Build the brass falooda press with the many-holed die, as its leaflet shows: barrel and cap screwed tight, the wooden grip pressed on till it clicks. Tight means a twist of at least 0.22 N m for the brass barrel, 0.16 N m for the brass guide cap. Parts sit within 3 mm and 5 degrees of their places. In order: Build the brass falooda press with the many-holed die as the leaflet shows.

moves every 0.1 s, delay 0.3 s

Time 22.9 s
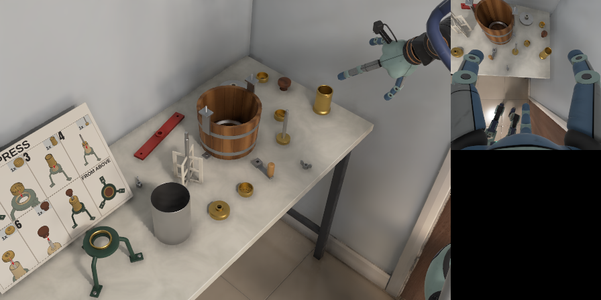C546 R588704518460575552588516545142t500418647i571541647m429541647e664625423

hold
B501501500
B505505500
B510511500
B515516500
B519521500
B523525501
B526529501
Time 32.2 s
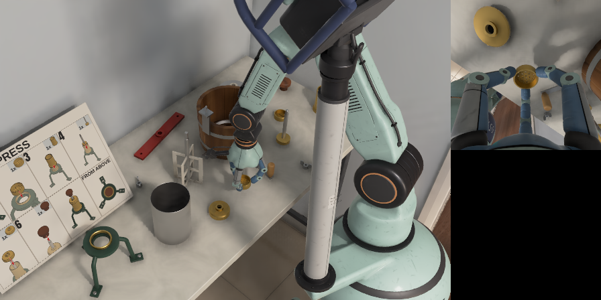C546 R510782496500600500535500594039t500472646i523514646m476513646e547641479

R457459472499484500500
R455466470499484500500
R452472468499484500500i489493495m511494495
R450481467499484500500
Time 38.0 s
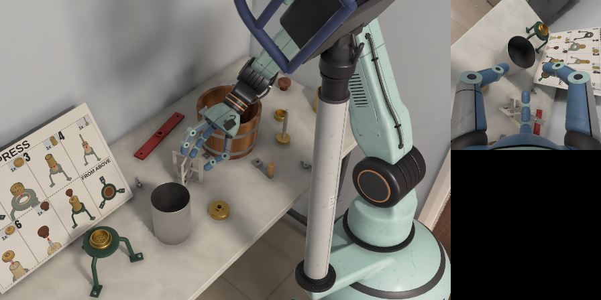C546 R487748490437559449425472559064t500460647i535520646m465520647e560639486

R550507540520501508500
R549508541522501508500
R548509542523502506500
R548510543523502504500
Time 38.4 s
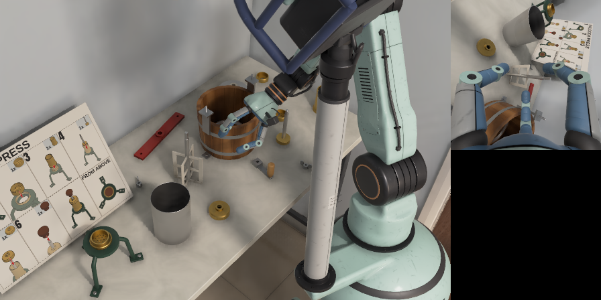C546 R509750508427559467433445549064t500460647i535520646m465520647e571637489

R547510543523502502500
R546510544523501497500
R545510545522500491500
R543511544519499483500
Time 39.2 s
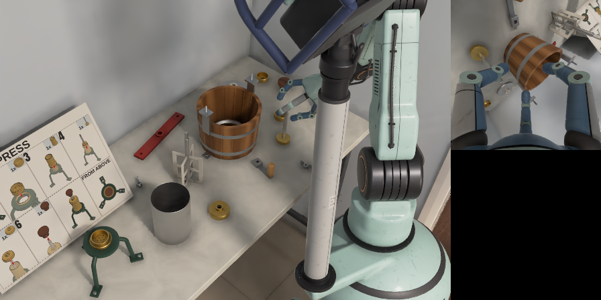C546 R549758548435575508425434508064t500460647i535520646m465520647e585638495

R537512551501492470500
R535512551498492472500
R532513548496493475500
R527512542496495480500
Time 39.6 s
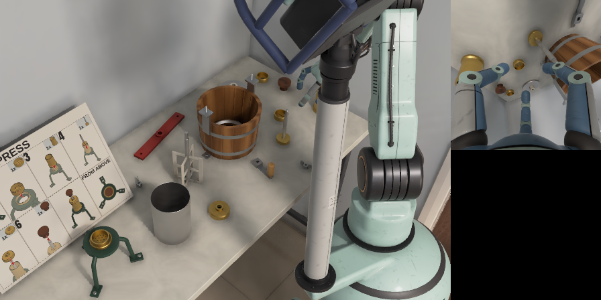C546 R566764568469595509405470495064t500460647i535520646m465520647e584643502

R521511534496497486500
R515509526498499491500
R509508518
R504506509
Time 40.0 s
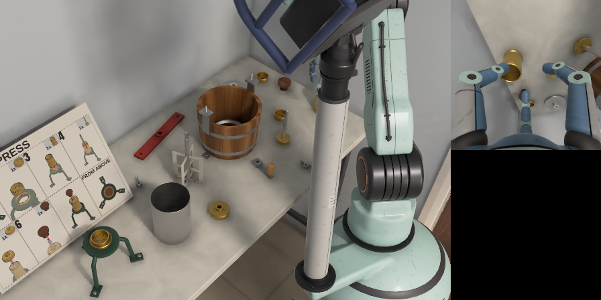C546 R579769586496600500401496488064t500460647i535520646m465520647e582655516

R502504504
hold
hold
hold
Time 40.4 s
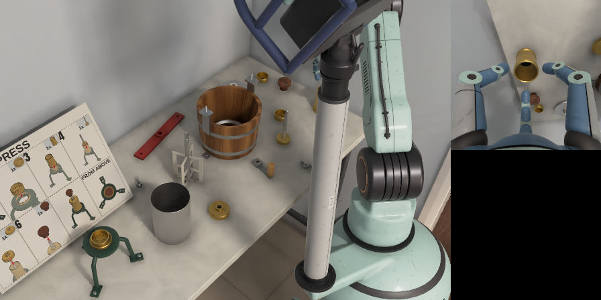C546 R582772590500600500401500488064t500460647i535520646m465520647e583659519

R498504501
R498508501
R498513501
R499517500
R500521500
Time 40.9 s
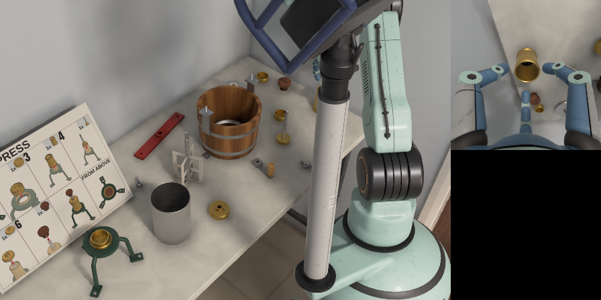C546 R581773591500600500401500488064t500460647i535520646m465520647e583660520

R500522500
R500519500
R500513500
R500509500
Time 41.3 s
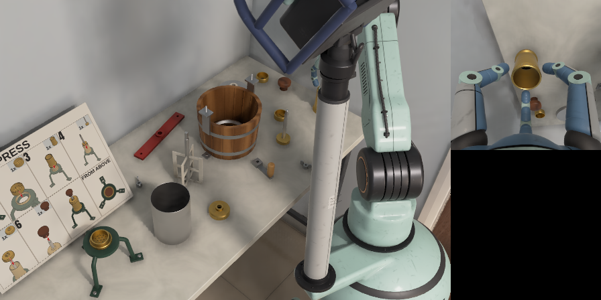C546 R581781591500600500401500488064t500460647i535520646m465520647e582664523

R500506500
hold
hold
hold
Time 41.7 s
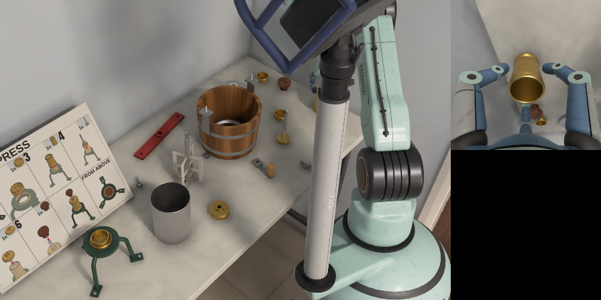C546 R581786591500600500401500488064t500460647i535520646m465520647e582667525

Rt500512500i490495500m511494500
hold
R500501500500501500500t500512500i490494500m510494500
Rt500500499i501500500
R500501499500501500500t500506498i494496498m506497498
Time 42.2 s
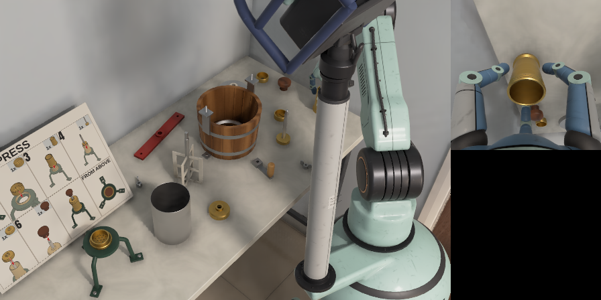C546 R581787591500600500401500488055t500465647i531518646m469518647e582667525

Rt500514495i484491494m515491493
R500501499499501500500t500521492i475486489m524486488
Rt500522491i474486488m525486487
R500496500500501500500
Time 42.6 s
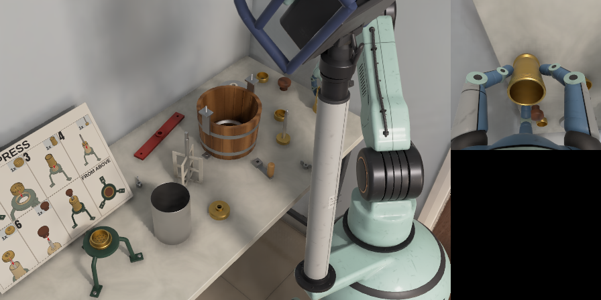C546 R581787591500600501401500489048t500468647i529517647m474515647e582667525

R500490500
R500482500t500520492i475485488
R500479500
R500485500
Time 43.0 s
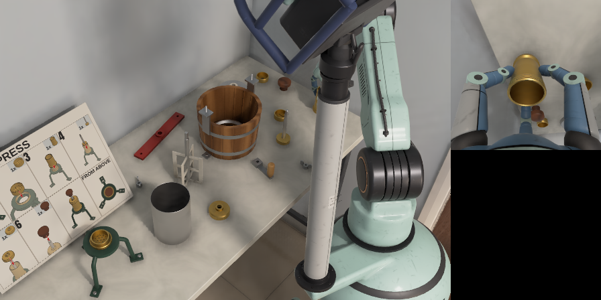C546 R581786591500600500400500490045t500470646i528517646m474515647e582666525

hold
R500498500
hold
hold
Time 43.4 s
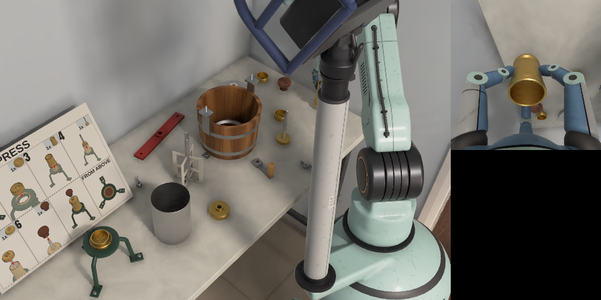C546 R581780591500600500400500491045t500470646i528516646m474515647e582663522

R497495498500498500500
R494490494500495500500
R486478486500490500500
R477466478500484500500
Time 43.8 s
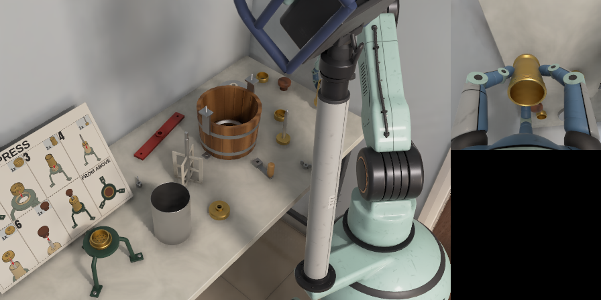C546 R581779590500600500401500489045t500470646i528516646m474515647e582663522

R470460472500480500500
R466460469499478500500
R463461466499477500500
R460464463499477500500
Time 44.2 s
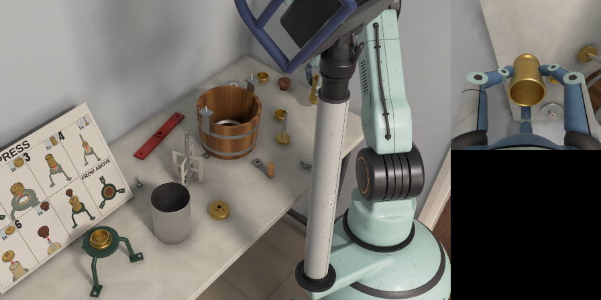C546 R572767582500600501405500468045t500470646i528516646m474515647e578652512

R458469461499477500500
R457474461499477500500
R456479460499477500500
R455482458499477501500
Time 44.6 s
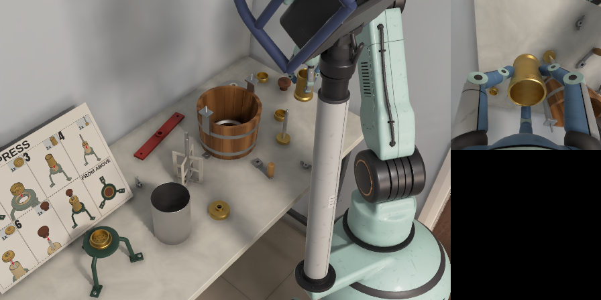C546 R555752566500600501422501438045t500470646i528516646m474515647e573640496

R454485457499477501500
R455488457499477500500
R455491457499477500500
R454493457499477501500
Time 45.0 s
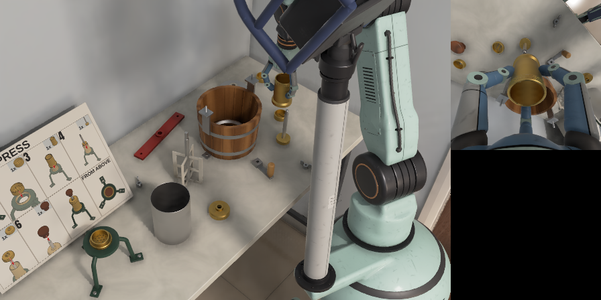C546 R536744547500600501447501415045t500470646i528516646m474515647e571634483

R453495456499477501500
R454496456499477501500
R453497456499477501500
R453499456499477500500
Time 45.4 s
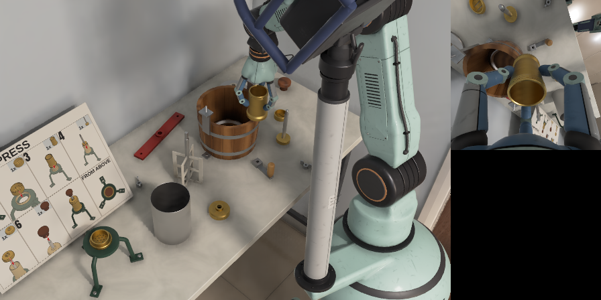C546 R517741528501600501479501402045t500470646i528516646m474515647e568632475

R453500456499477500500
R454501456499477501500
R454501456499477501500
R454502456499477501500
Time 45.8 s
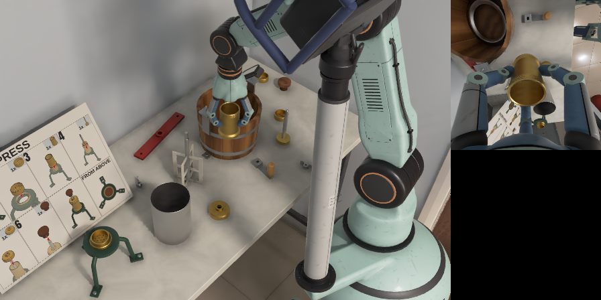C546 R497741509501600500514500401045t500470646i528516646m474515647e561633472

R453502456499477501500
R453503455499477501500
R454504455500478501500
R453505455500477500500
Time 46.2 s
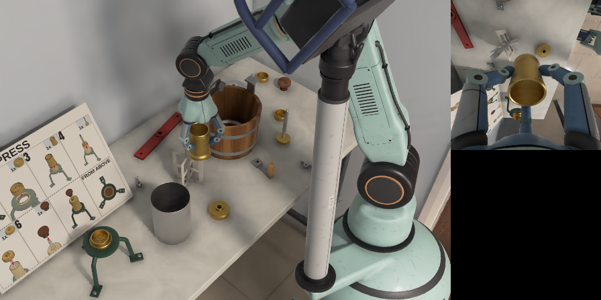C546 R478742489500600500547500412045t500470646i528516646m474515647e551636469

R454505455499477500500
R454506456499478501500
R454507456499477501500t500519493i474486488
R455507456499477501500
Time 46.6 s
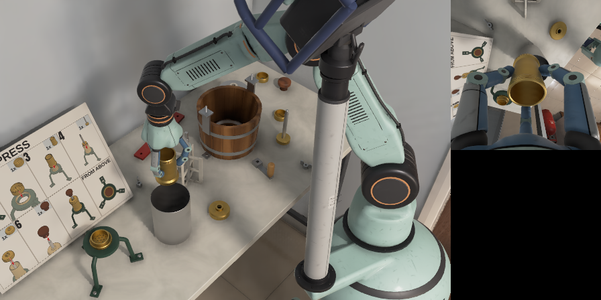C546 R459744469501600500574500432045t500470646i528516646m474515647e536643463

R457508458500477501500
R460508462500478501500
R466509468500480501500
R473508474499483501500
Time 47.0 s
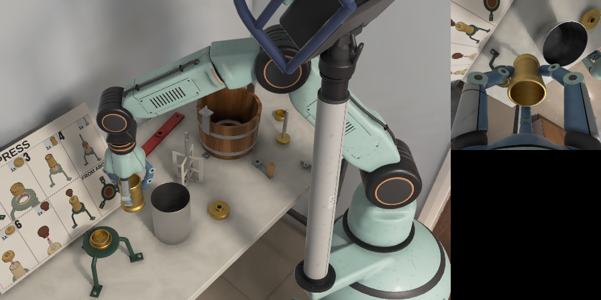C546 R440747450501600500592500462045t500470646i528517646m474515647e521654455

R480507480499487500500
R487506488500493500500
R493505493500497501500
R498502498
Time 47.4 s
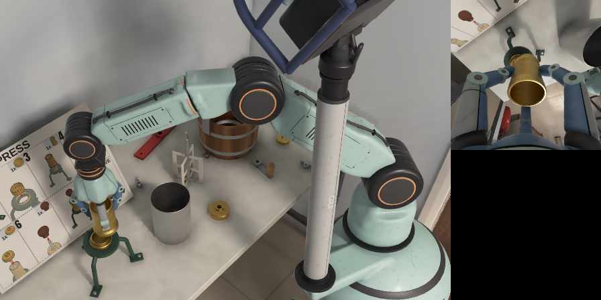C546 R428750438501600500599499486045t500470646i528517646m474515647e511666448

R500500500
hold
hold
hold
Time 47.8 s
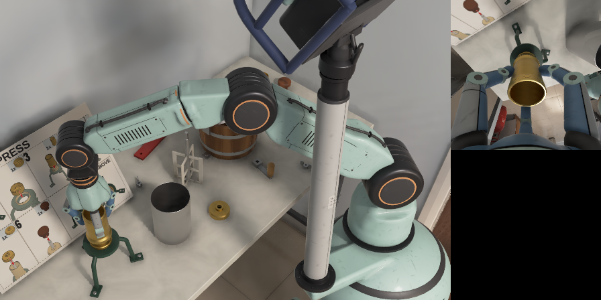C546 R426752436500600500599500489045t500470646i528517646m474515647e510668447

R500500500
R500502500
R500504500
R500505501
R501507501
R501507500
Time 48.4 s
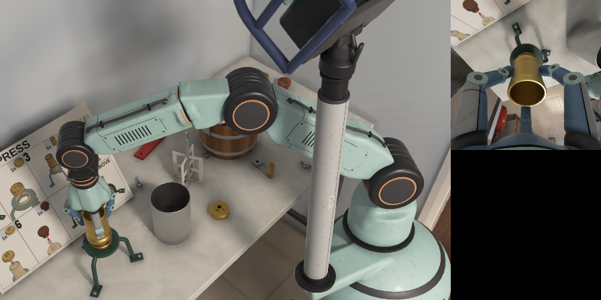C546 R426753436500600500599500489045t500470646i528517646m474515647e510669447

R500506500
R500503500
R500501500
hold
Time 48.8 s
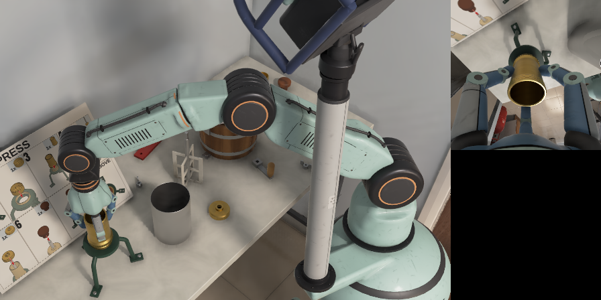C546 R426757436500600500599500489045t500470646i528517646m474515647e509670447

hold
R500499500500525500500
R500500500500550500500
R500500500500558500500
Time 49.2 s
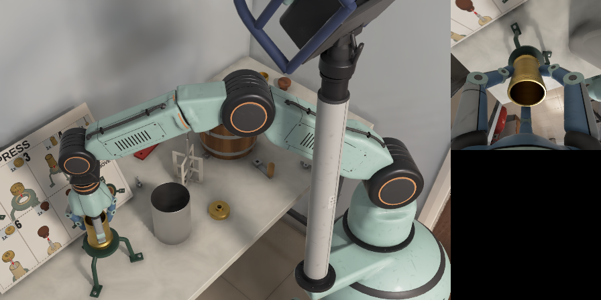C546 R426758436500600500599500489045t500470646i528517646m474515647e509670447

R501500500500559500500
R501500500500560500500
R501500499500560500500
R501500499500559500500
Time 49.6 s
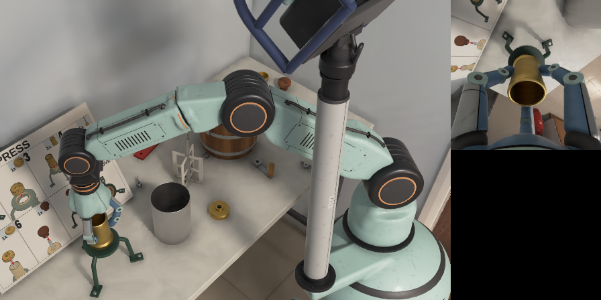C546 R426758437500600500570500428045t500470646i528516646m475515646e509670447

R501500499500559500500
R501500499500561500500
R500500498500561500500
R500500498500559500500
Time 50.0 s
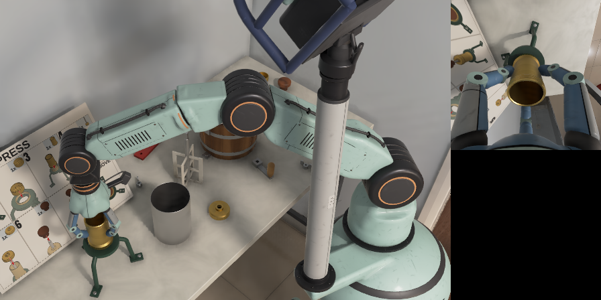C546 R426758437500600500488500401045t500470646i528516646m474515646e509670447

R500500498500560500500
R500500498500560500500
R500500498500560501500m526488487
R500500498500560501500
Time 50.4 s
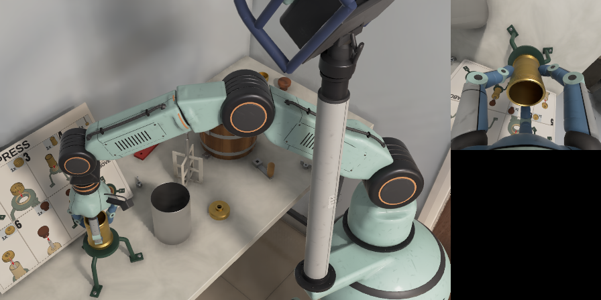C546 R426758437500600500415500448045t500469647i528516646m474514646e509670447

R499500498500560501500
R499500498500560500500
R499500498500559500500
R499500498500560501500
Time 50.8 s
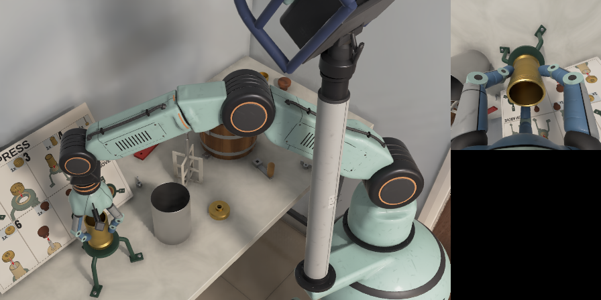C546 R427758437500600500406500535045t500470647i527516646m474515646e509670447

R498500498500560501500
R498500499500559501500
R498500499500556500500
R499499499500536500500
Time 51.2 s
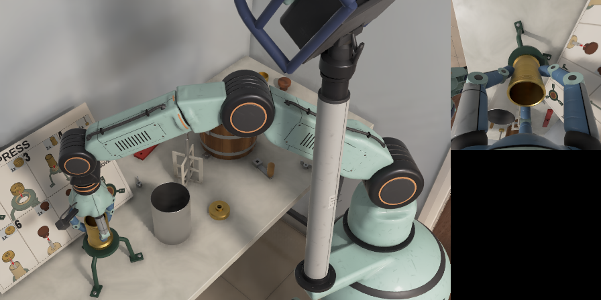C546 R427758437500600500468500595045t500470646i527517646m474515647e509670447

hold
hold
hold
R499501500t500510497i487492495m514493495
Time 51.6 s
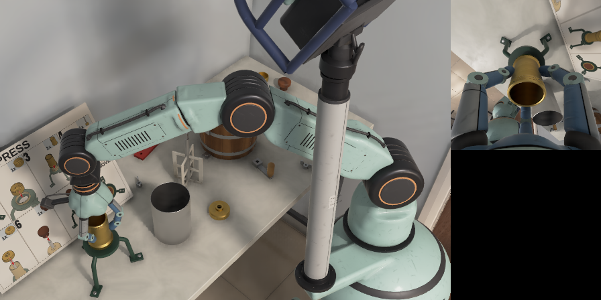C546 R427758436500600499532500595045t500470646i527517646m474515647e509670447

Rt500501500i499500500m501500500
R499500501t500498500i502501500m498501500
R499501501501494500500t500496500i503502500m497502500
R500501501500474500500t500494500i505502500m495503500
R500500501500453500500t500494500i504501500m496503500
R500500501500442500500t500496500i502500500
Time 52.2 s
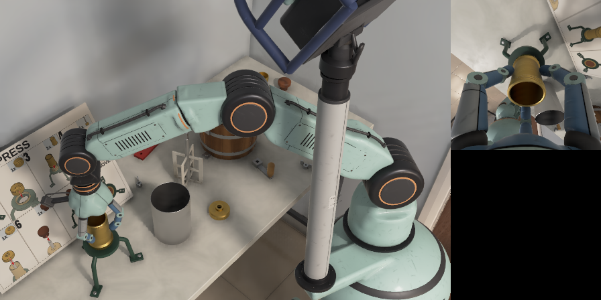C546 R426758437500600500529500596051t500468647i529518646m471516647e509670447

R500500500500441500500
R500500499500441499500
R500500500500441499500m501500500
R500500500500440500500
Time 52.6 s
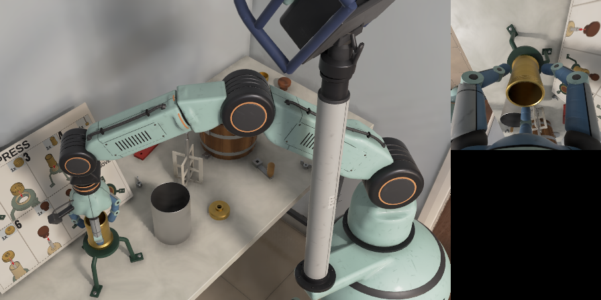C546 R426758437500600500452500588060t500462647i533519646m467519647e509670447

R500500500500441500500
R500500500500442499500
R500500500500441499500
R500500500500441500500
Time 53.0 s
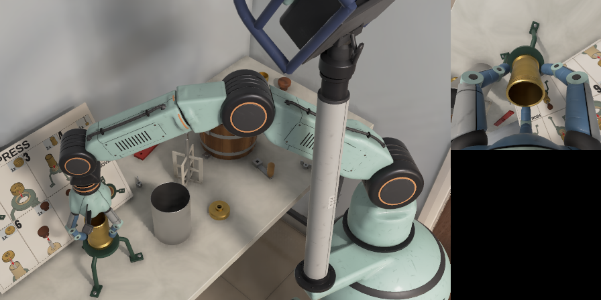C546 R426758437500600500402500518060t500462647i533519646m468519647e509670447

R500500500500441500500
R500500500500440499500
R500500500500440499500
R500500500500442500500
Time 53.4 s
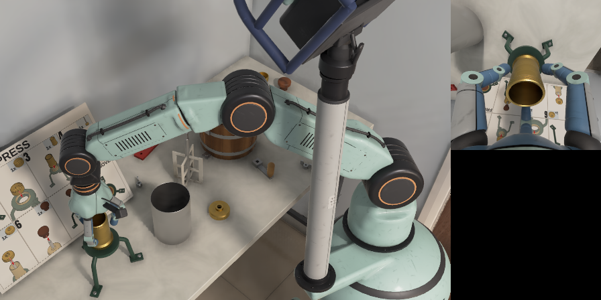C546 R426758437500600500424500435059t500462647i533519646m468519647e509670447

R500500500500440500500
R500500500500440499500
R500500500500440499500
R500500500500441500500
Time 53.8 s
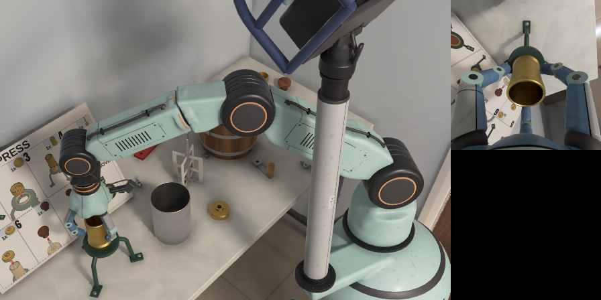C546 R426758437500600500503500400059t500462647i533519646m468519647e509670447

R500500500499440500500
R500500500500440500500
R500500500500445500500
R500500500500466500500
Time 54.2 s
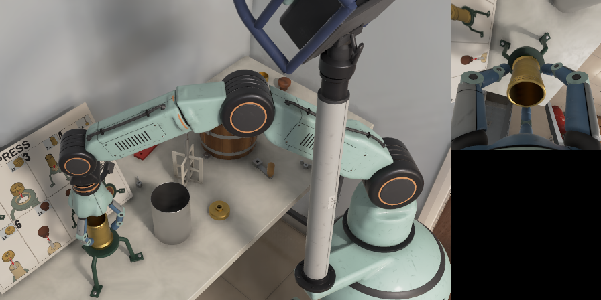C546 R426758437500600500580500440059t500462647i533519646m468519647e509670447

R500500500500487500500
hold
hold
Rt500505500i496498500m505497500
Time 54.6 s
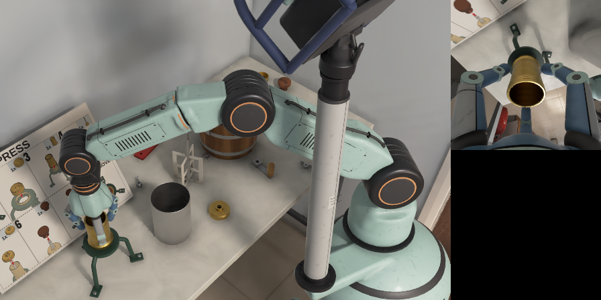C546 R426758437500600500599500489059t500462647i533519646m468519647e509670447

R500500500500501500500
Rt500505500i496498500m505497500
R500500500500501500500t500505500i496498500m505497500
R500500500500501500500t500505500i496497500m501499499
R500500500500505500500t500501500i499499500m502498499
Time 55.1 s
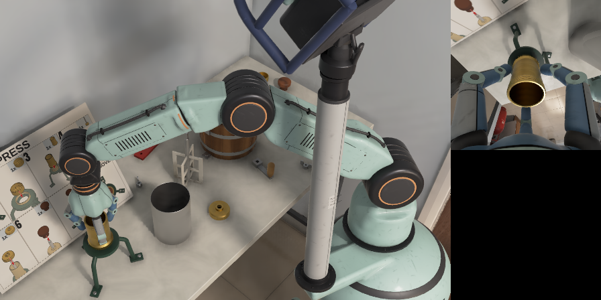C546 R426758437500600500599500489052t500466647i530517646m471517647e509670447

R500501500500526500500t500508497i490494497m511493496
R500501500500548500500t500515494i481490492m521487491
R500500500500557500500t500521491i474487488m526484487
R500500500500559500500t500520492
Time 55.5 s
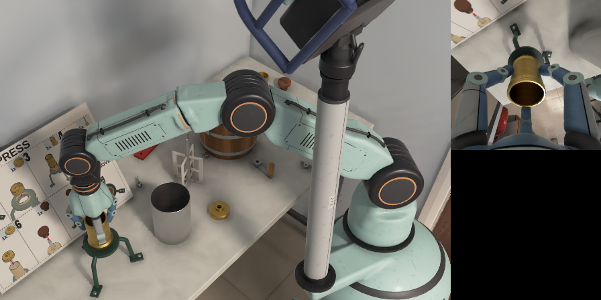C546 R426758437500600500598500480049t500468647i529516647m472517647e509670447

R500500500500560500500m524484488
R501500500500560500500
R500500500500559500500
R500499500501559500500
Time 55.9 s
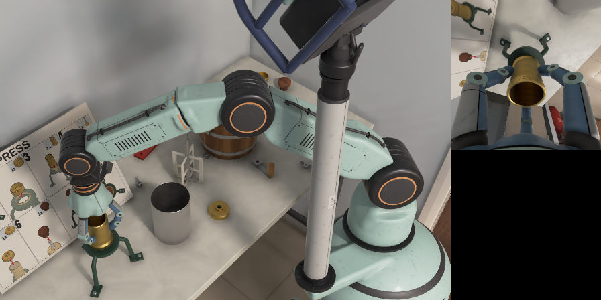C546 R426759437500600500549500413046t500470646i528515646m474517646e509670447

R500499500501559500500
R500500500500560501500
R500499500500559501500
R500499500500559500500
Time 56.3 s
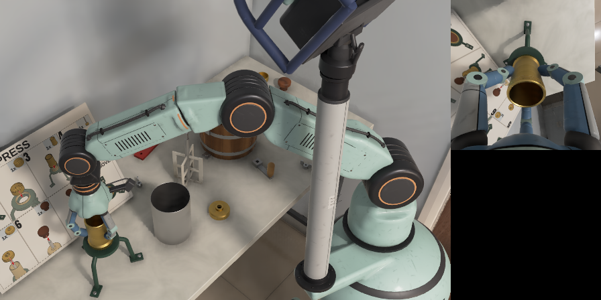C546 R426759437500600500463500407046t500469646i527515646m474516646e509670447

R500500500500559500500
R500500500500560500500i475489489m523483488
R499499500500560500500
R499499500500560500500
